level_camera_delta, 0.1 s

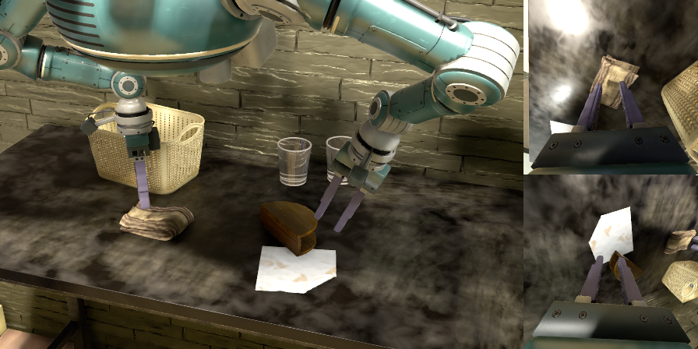R 123 569 962, -33 92 21, -84 -39 38, 28. L -217 614 1108, 6 100 -6, -24 8 97, 32. Camera 682, 1 45 89, 100 -1 0

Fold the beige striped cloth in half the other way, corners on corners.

L495502499497482498500
